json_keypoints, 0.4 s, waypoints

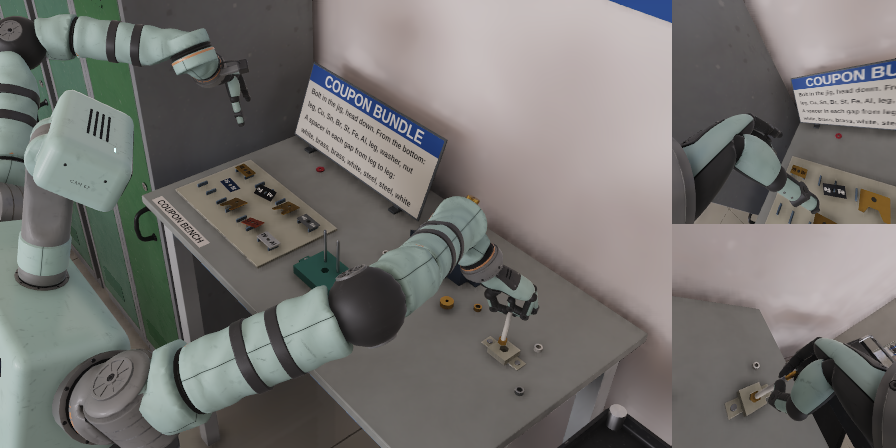R 701 -327 80, 9 5 -99, 53 -85 1, 0, tips 15 29 90, 16 45 92, 5 38 55. L 608 304 205, 24 -19 -95, -63 -77 0, 60, tips 13 10 103, 13 -88 104, 5 -37 63. Base. Camera -45 -854 937, 48 63 -61, 80 -60 0
{"right": {"points": [690.3, -332.8, 199.4, 696.1, -318.6, 79.9, 706.6, -335.7, 80.1], "thumb": [14.8, 29.4, 90.1], "index": [15.6, 45.4, 91.9], "middle": [5.4, 37.6, 54.6]}, "left": {"points": [579.6, 327.2, 319.1, 582.9, 272.8, 204.9, 633.8, 334.8, 205.0], "thumb": [12.8, 10.5, 103.3], "index": [12.9, -87.7, 104.3], "middle": [5.4, -36.9, 62.5]}, "base": [0.0, 0.0, 0.000]}

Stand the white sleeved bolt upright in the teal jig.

{"right": {"points": [590.8, -208.6, 214.2, 607.2, -205.2, 94.9, 623.4, -217.3, 98.5], "thumb": [15.4, 32.4, 88.7], "index": [16.7, 41.8, 89.9], "middle": [5.4, 37.1, 55.0]}, "left": {"points": [579.3, 327.2, 319.1, 582.8, 273.0, 204.9, 633.4, 334.8, 205.1], "thumb": [12.7, 10.3, 103.3], "index": [13.2, -89.1, 104.2], "middle": [5.4, -36.9, 62.4]}}
